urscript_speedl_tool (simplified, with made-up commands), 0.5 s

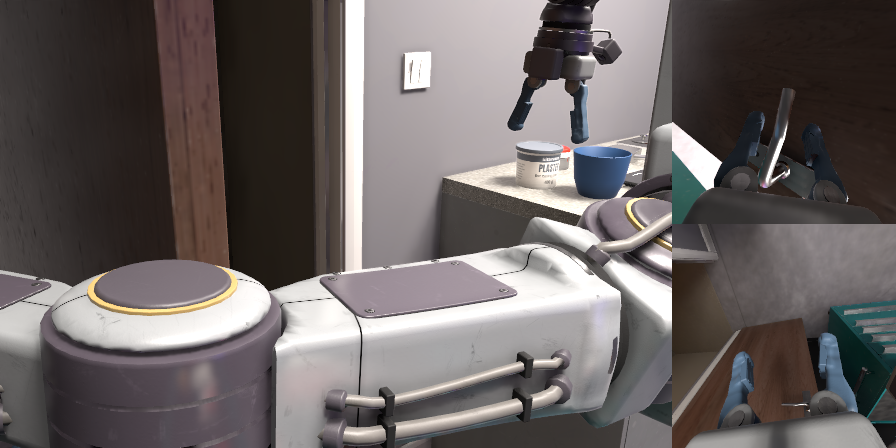R 267 142 799, -9 100 0, 70 6 -71, 72. L -244 297 437, 22 54 81, 40 -81 43, 43. Base. Camera 1332, 0 32 95, 100 0 0

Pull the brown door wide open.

right: speedl(in_tool([0.000, 0.000, 0.000, 0.00, 0.00, 0.00]), a=5)
right: rq_move(0)
left: speedl(in_tool([-0.040, 0.056, -0.110, -0.04, 0.43, -0.33]), a=5)
left: rq_move(102)
set_base([0.000, 0.000, 0.000])
